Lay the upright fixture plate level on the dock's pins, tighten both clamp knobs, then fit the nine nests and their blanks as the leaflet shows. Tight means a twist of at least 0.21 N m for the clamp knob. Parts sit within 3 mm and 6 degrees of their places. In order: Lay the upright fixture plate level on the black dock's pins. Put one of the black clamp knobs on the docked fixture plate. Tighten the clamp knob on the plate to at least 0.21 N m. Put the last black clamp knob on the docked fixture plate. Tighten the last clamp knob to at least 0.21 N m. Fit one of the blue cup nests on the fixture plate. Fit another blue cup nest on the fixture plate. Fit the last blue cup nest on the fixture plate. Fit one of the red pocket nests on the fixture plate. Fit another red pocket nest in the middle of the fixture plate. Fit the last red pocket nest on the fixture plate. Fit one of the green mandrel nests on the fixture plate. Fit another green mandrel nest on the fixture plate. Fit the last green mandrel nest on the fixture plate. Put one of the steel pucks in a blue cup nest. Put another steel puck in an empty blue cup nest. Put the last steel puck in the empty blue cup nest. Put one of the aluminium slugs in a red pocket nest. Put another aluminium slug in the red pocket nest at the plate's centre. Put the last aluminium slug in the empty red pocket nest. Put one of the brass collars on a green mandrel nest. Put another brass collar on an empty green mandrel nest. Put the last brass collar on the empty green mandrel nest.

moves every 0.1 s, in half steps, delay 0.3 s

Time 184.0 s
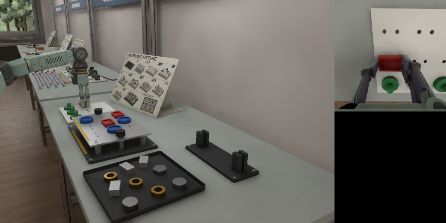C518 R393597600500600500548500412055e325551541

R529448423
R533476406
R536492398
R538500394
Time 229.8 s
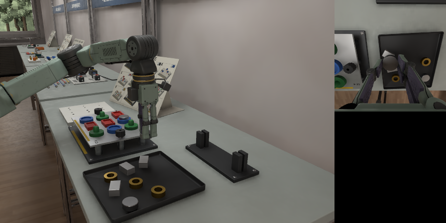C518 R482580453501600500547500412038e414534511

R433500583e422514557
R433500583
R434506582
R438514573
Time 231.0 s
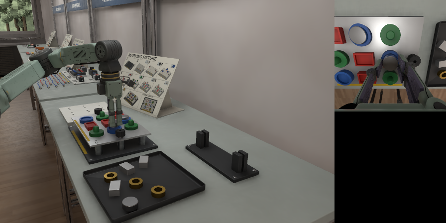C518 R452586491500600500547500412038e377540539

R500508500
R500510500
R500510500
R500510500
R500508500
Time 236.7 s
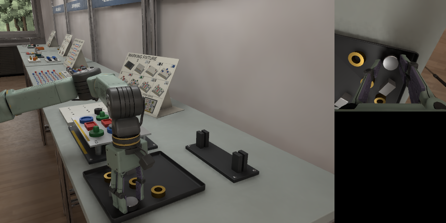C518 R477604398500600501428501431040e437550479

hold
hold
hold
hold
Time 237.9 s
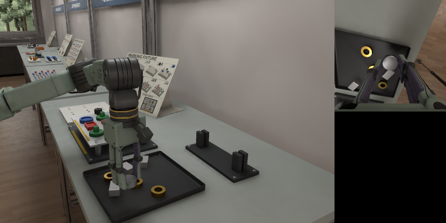C518 R476586400501600501428501431038e435542478

R450500601e454510596
R448500602
R448500602
R449502599
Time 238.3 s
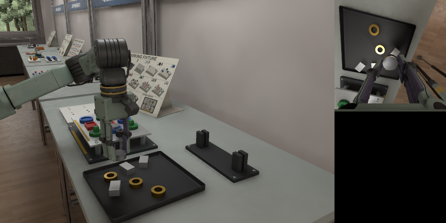C518 R466580422501600500428500431038e425540500

R450502601e416488582
R448500602e406484578
R448498602
R452500600e402502566
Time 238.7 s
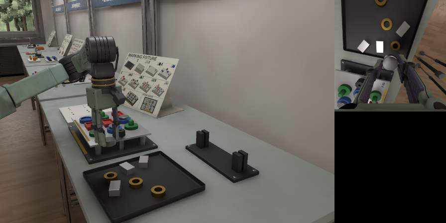C518 R456580441500600500428500431038e415541515

R451502598e394494557
R449500599e396506551
R449498599e390500541
R452500600e386494531
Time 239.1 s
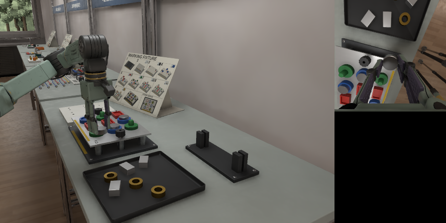C518 R444580466500600500428500431038e388539534

R450500601e388502526
R449500599e388496514
R450500601e391500508
R452498600e393496500
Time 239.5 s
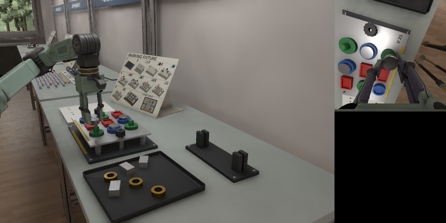C518 R435580485500600500428500431038e370540540

R452502597e401496493
R456510588e423510494
R470524557e452522500
R487532526
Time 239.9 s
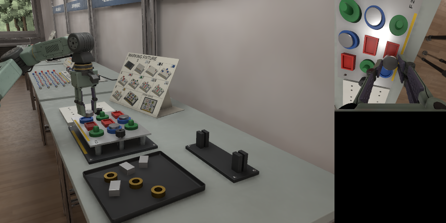C518 R423580509500600500428500431038e341540542

R499522505
R500508500500500500500
hold
hold
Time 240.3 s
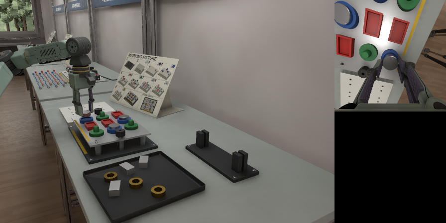C518 R419586517500600500428500431038e334544542

R502502499
R502506499
R500510500
R500510500
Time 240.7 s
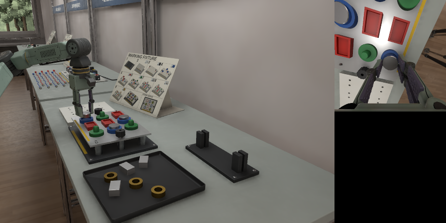C518 R419586517500600500428500431038e334544542

R500508500
R500510500
R500508500
R500504500
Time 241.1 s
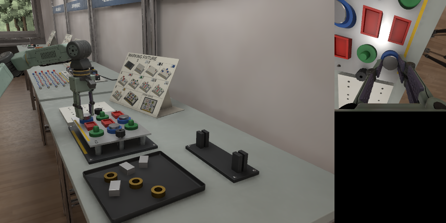C518 R419588517500600500428500431038e334545542

hold
hold
R500500500
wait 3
R500500500500500500514
R500500500500500500510
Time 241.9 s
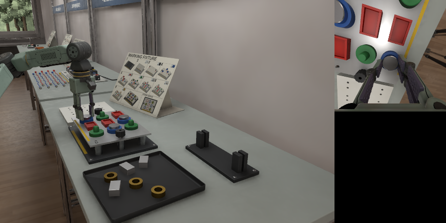C518 R419589517500600500428500431038e334545542

hold
hold
R500492500
R502470499
R507456492500492500500
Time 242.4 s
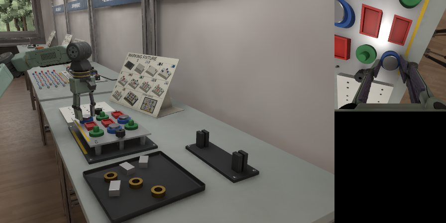C518 R419589517500600500428500431048e334545542

R520458479500478500500
R530474468500468500493
R534488466500464500500
R535498465500462500500
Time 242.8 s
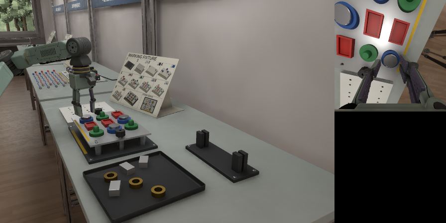C518 R420583516500600500429500429049e335542542

R534500464500462500500
R534500464499462498500e540480493
R534500464499462498500e548502502
R534500464499462498500e549502501
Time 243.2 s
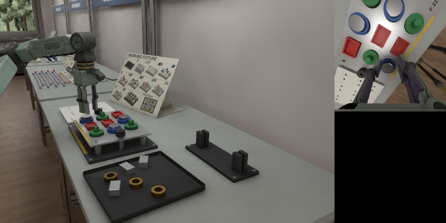C518 R427580509500600500450500413042e343534540

R535500465500464500500e548500500
R534500464500464500500e553506499
R534500464500464500500e547496493
R535500465499462498500e545490490
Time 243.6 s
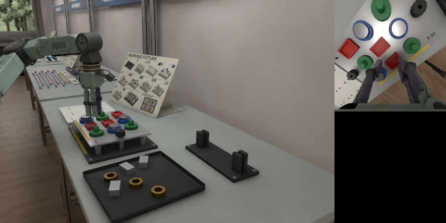C518 R435580500500600500480500402042e356532539

R535500465499462498500e550504494
R534500464500462500500e551504491
R533502465500464500500e550506490
R534500464500462500500e552510490
